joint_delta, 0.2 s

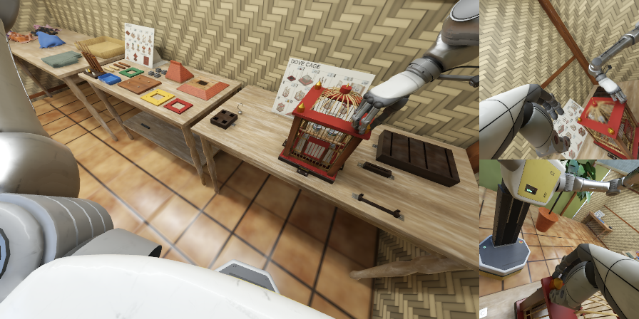R joints 97 64 -85 87 144 -82 -80, 612 -220 277, 0 0 -100, -48 88 0, 20, tips 16 32 134, 26 69 136, 6 68 136, -11 43 71. L joints 108 74 -63 101 113 -58 11, 634 149 581, 22 -26 -94, -60 72 -34, 42, tips 14 -22 134, 25 -80 135, 7 -80 135, -11 -80 131. Torso joints 670. Base. Camera 129 24 584, 61 20 -77, 31 -95 0

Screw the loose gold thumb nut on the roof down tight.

R521550463572487626630484t501511497i499492498m500496498r500500499 L501500500500500499501501t500500500r500499500
